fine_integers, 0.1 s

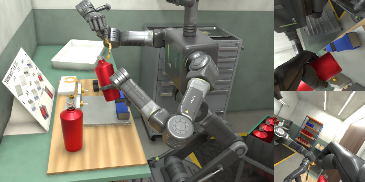R 424 40 416, -26 58 -77, -8 78 61, 0, tips 14 41 125, 16 53 126, 6 44 68, -10 41 61, -21 40 55. L 408 47 183, 55 -65 -52, 79 61 6, 70, tips 15 0 124, 22 -84 126, 5 -85 126, -12 -86 121, -26 -89 109. Base. Camera 554 1194 762, -21 -86 -46, -98 21 5
42378,3968,41595,2379,-27527,-9328,0,1429,4094,12494,1626,5345,12610,626,4355,6817,-976,4094,6100,-2136,4016,5529,40796,4661,18277,9761,19153,-4706,6986,1506,24,12449,2181,-8425,12601,467,-8500,12558,-1163,-8612,12148,-2631,-8937,10911,0,0,0

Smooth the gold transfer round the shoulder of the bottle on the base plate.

42265,2398,41706,2205,-27045,-9125,0,1497,4676,12324,1714,4781,12414,624,4355,6806,-985,4112,6113,-2105,4015,5526,40436,5182,19127,9938,20161,-4006,5502,1300,-5477,11449,2077,-5432,12083,479,-6821,12223,-1152,-7696,12155,-2699,-8639,11034,1,-4,1
